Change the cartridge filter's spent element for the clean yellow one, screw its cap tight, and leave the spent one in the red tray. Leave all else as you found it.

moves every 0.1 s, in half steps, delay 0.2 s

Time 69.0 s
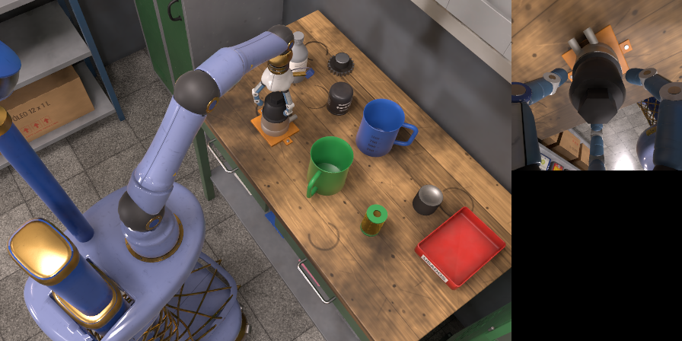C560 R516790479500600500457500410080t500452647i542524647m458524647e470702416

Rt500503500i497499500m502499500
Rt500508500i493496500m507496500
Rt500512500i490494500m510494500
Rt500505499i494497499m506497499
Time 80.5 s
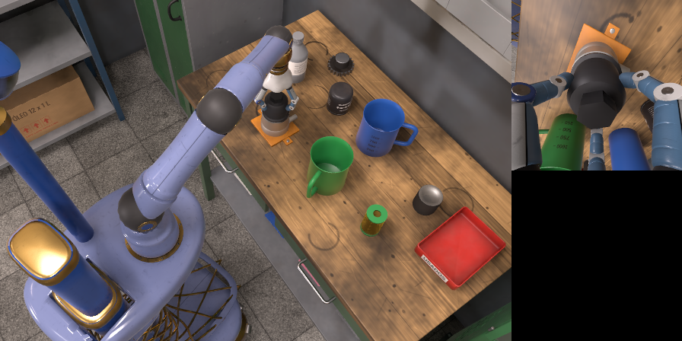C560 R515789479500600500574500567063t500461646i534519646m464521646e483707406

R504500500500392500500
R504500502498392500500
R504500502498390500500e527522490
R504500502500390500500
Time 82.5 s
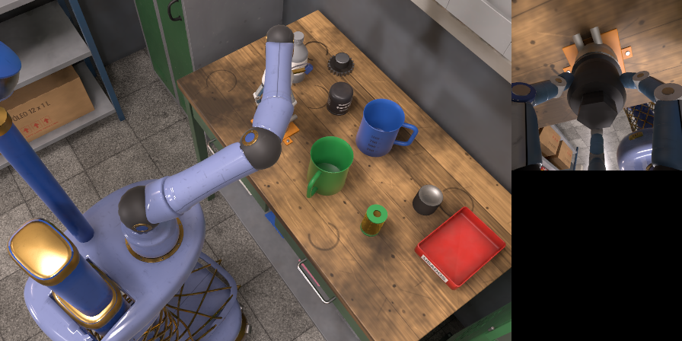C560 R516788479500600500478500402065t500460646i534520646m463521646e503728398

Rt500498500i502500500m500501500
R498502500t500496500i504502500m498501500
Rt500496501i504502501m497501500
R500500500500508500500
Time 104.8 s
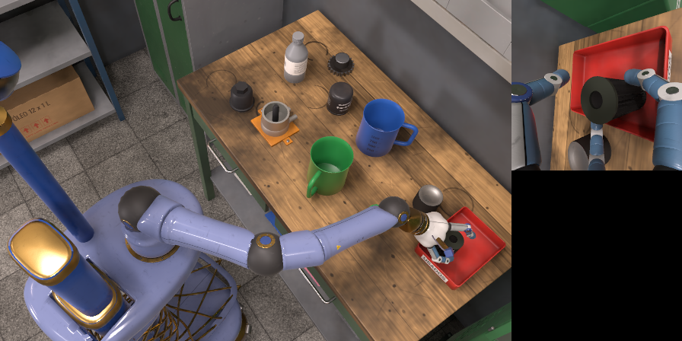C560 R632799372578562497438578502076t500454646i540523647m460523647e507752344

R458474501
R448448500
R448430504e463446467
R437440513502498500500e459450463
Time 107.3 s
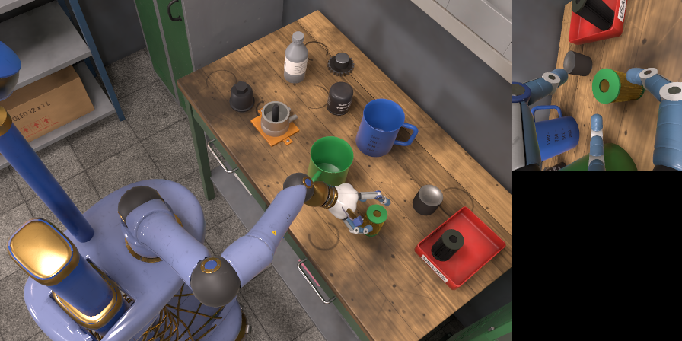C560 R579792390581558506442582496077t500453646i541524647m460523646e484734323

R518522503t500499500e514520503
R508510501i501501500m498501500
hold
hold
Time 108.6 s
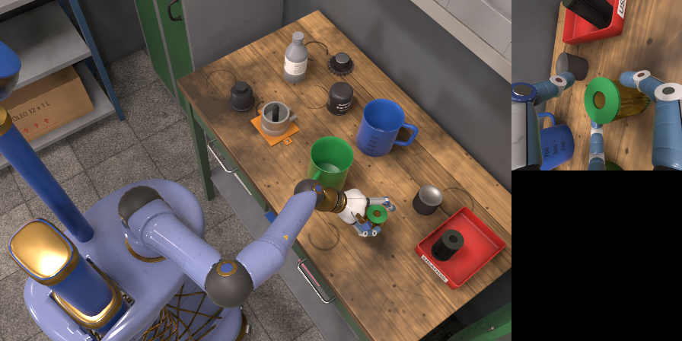C560 R584798391582558506443582496062t500462646i534520646m466520646e488738324

Rt500505499i492495498m509495498
Rt500508498i488494496m514492496
Rt500507498i488494496
Ri488496497
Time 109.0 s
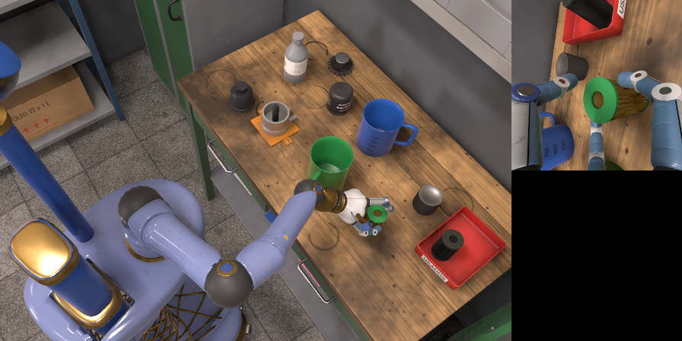C560 R584798391582558506443582496056t500467646i533517646m466518646e488738324

hold
R500494500t500494502i497503501m504502501
R500476500i496503501m504503501
R500452500i495503501m505503501
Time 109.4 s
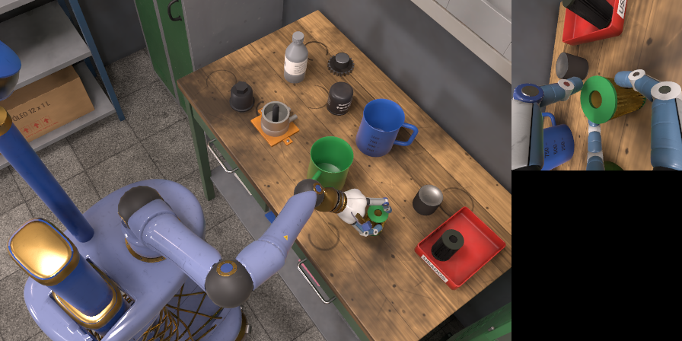C560 R584798391582558506443582496050t500472644i532515646m467515646e488738324

R498422500i494501500m507501500e477450508
R498398500e467440509
R495396508500498502500i493499499m508499499e467440513
R489406517500494500500i492498499m509498498e471448514
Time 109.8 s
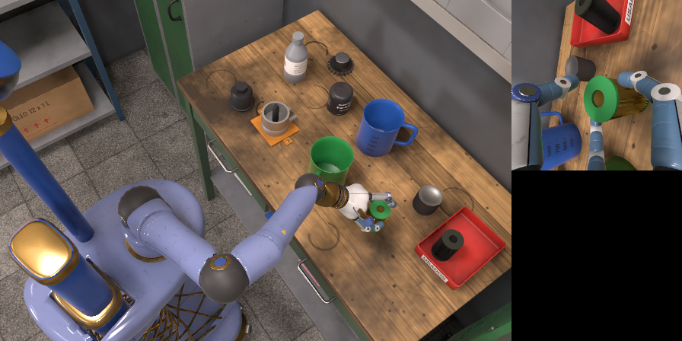C560 R584786391582558506443582496058t500466646i533519648m467519648e483728325

R480418530500492500500e475456514
R473432540500490500500i491497498m510498497e479466514
R466446553500486500500i490497498m510497498e485474513
R457460566500484500500m510497497e489480513
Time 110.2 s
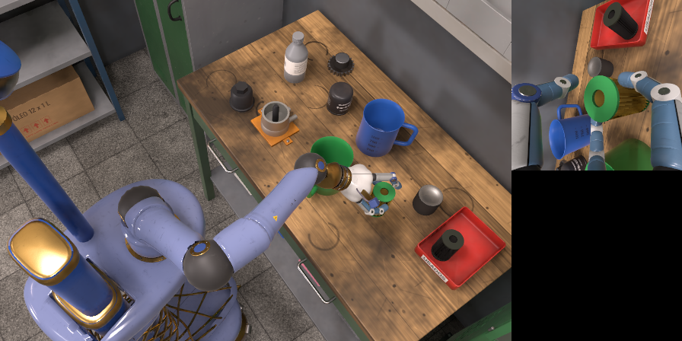C560 R582768394581558509443582494057t500466646i533519648m467519648e478720328

R448474576500480500500i488497497m511497497e495484514
R443484587500478500500e501486516
R439490589500478500500i487496496e505488518
R439494589500476500500m512498497e508490519
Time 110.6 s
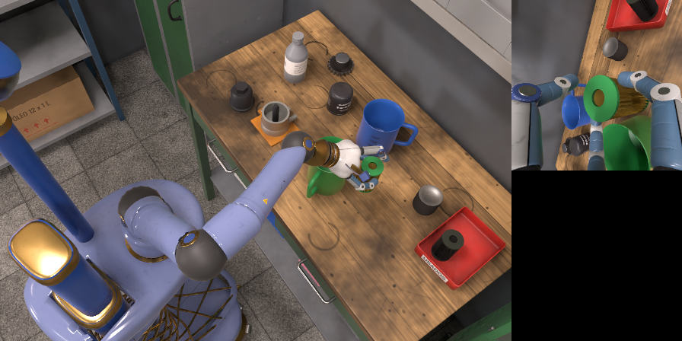C560 R573759408580558518444582487056t500466646i533519648m468518647e476715331

R435494590502476502500i486497496m513498497e510492521
R433496590502476502500e512492523
R433498588500476500500i486498497m514497497e514492527
R433500586500476500500m515497496e516492529
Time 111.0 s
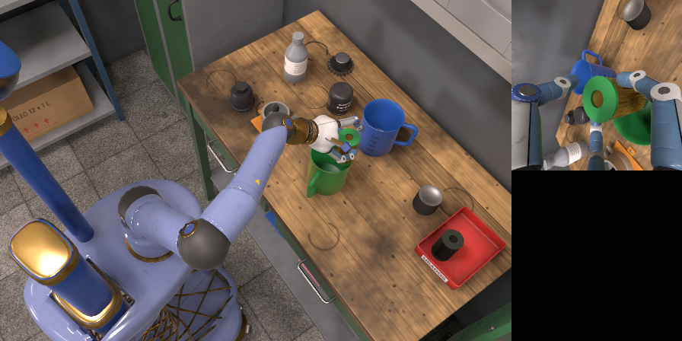C560 R559757428575558531447582478056t500466646i532517647m467518647e477712335

R433502586500476502500i485498496e517492533
R431504586500476502500i484498496m516497496e517492537
R429506584500476500500e517494539
R426508582500476500500i483498496m517497496e520494543
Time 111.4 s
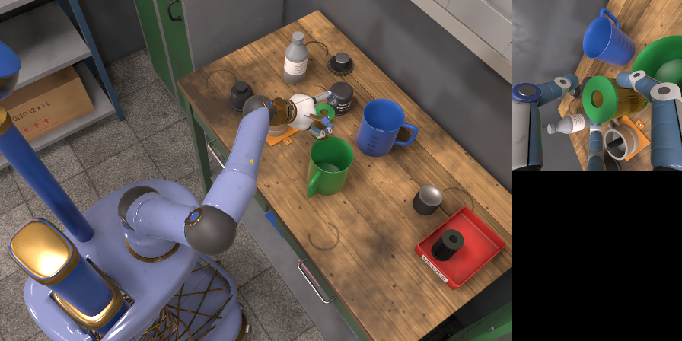C560 R544758447569558544451582469055t500466646i532517647m467517647e481710342

R426508582502478500500e520494547
R428508580502478500500m518497496e518494551
R434514574500478500500i482498495m518497495e518498549
R443520563500482502500m519497495e518502547
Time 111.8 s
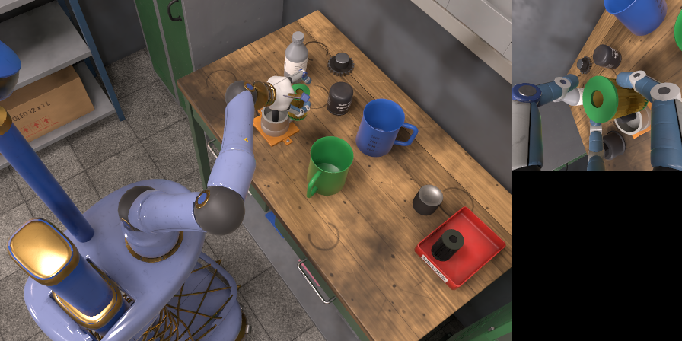C560 R527759468560558556458582461055t500466646i532517647m467517647e485708355

R463526539500488502500i481498496
R483532517i481497495m520497494
R496520504i480497495
R500506500m521497494
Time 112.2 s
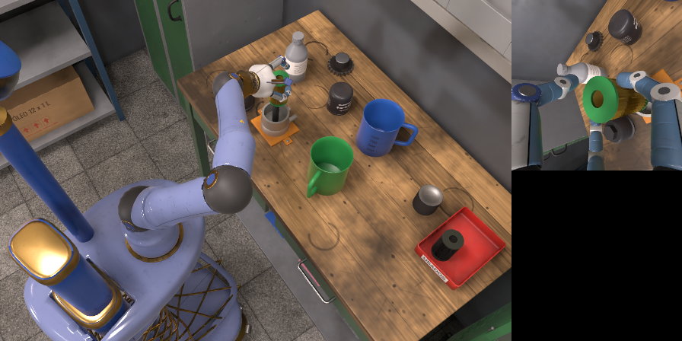C560 R517764480553558562462581456055t500466646i532518647m467518647e489708362

hold
Ri479497494m522497494
R500500500
Ri478497494
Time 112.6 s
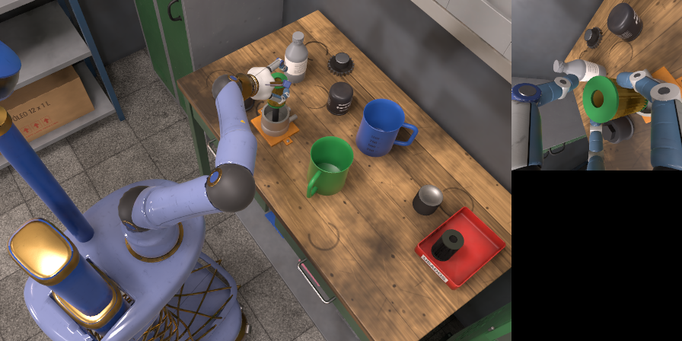C560 R516766480553558562462581456055t500466646i532518647m468517647e489709362

R500504500m523496493
R500510498i477496494
R498516498m524496493
R496522498i476496493
R498528498m525496493
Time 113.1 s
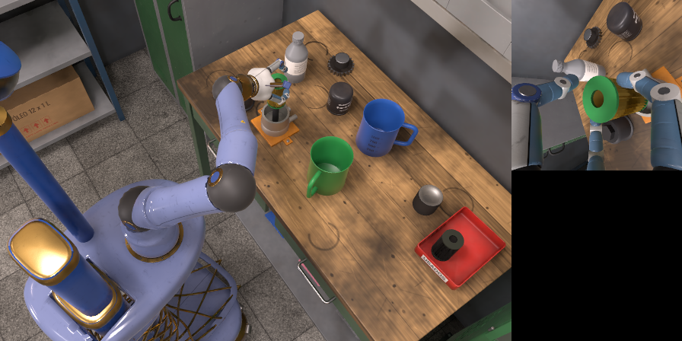C560 R516768480553558562462581456055t500466646i532518647m468517647e490709363

R500534500
R500544500i475496492m526496492e525526510
R500554500e533534511
R500560500i474496492
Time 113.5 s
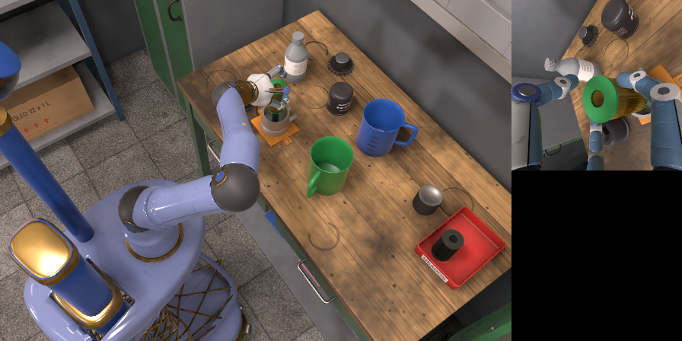C560 R516774480553558562462581456055t500466646i532517647m468517647e493713364

R498558500m527496492
R498548500
R498532500i473496491m527496491
R500518500
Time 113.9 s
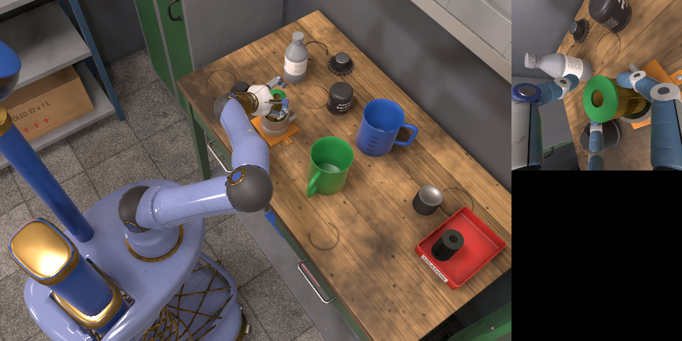C560 R516785480553558562462581456055t500466646i532518647m468518647e499718367

Ri472496491m528495491
R500502500i472496491
hold
Ri471496490m529496490
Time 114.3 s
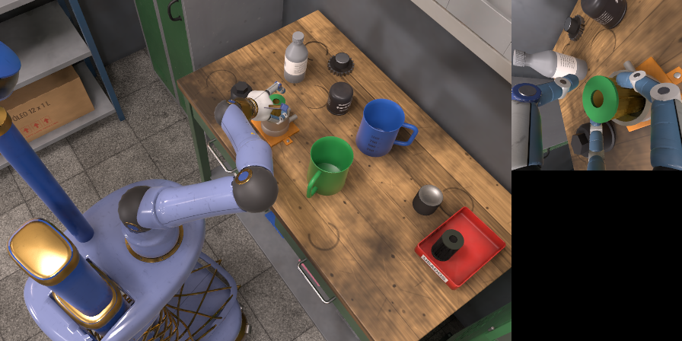C560 R516790479553558562462581456055t500466646i532517647m468517647e501721368

Rt500493500i476500492m523499492
Rt500489501i481503494m519502494
Rt500490500i482504494m518503494
Ri483504495m516504495
Ri484505495m515504495
Ri485505496m514505496
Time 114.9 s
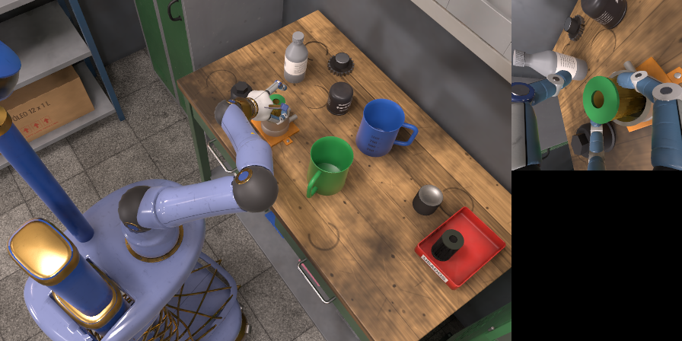C560 R516790480553558562462582456063t500455647i533519646m468519646e501721368

R498502498500498500500i486505497m513505497
Ri487505497m512505497
Ri488506498m510505498
Ri490506498m509506498
Ri491506499m508506499
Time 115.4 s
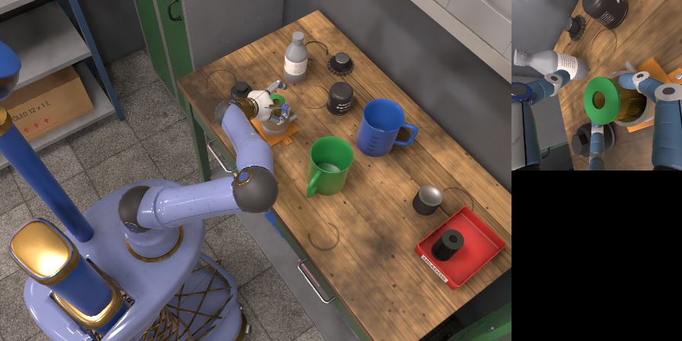C560 R516790480553558563463582456066t500455646i533520645m468521645e501721368

Ri492507499m507505499
R491498489t500497500i496509500m502506500
R478486474t500492500i502511500m496509500e486488477
R469462464i503510500m494509500e471470464
R469436466i510502501m489502501e450448458
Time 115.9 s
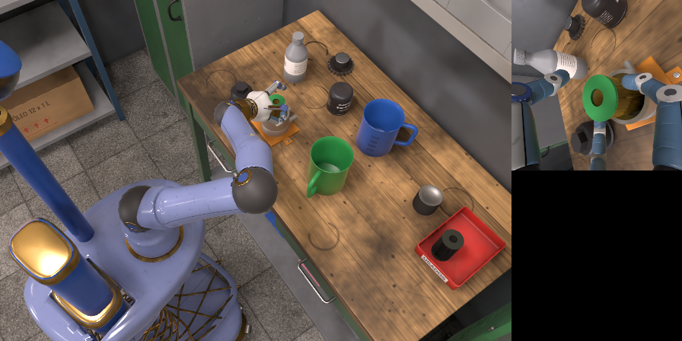C560 R515790478552558563463582456071t500453646i532527646m468526645e500721367

R474436482492498505500i510497501m490497501e444442472
R476458502483494509500i509495501m492495501e454450500
R476484522477490512500i506496500e470462529
R477502536473488516500e490478551
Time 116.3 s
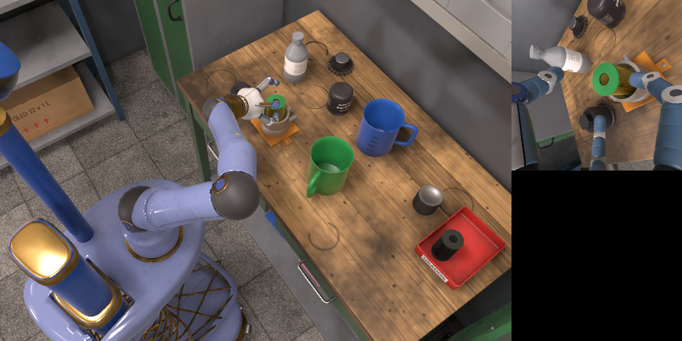C560 R508778473550563560461578450088t500447646i543529647m456528646e489709360

R477512540469488519500e507496562
R477514540469488517500e519510567
R475516540469486517500
R475516540469486519500
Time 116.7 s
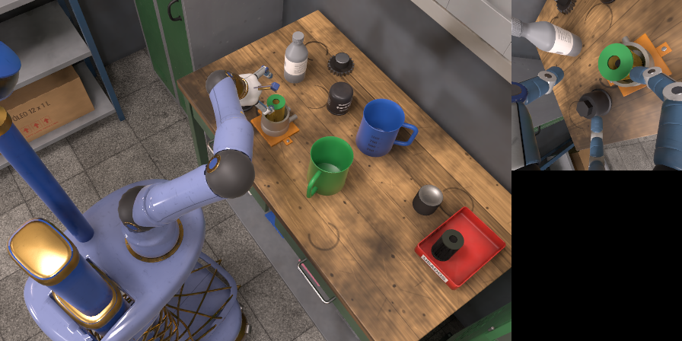C560 R503780481536580548458560432090t500447646i546527647m454527647e490707373

R475518542469488519500
R475518542469488517500
R475518542469486517500
R477518540469486517500
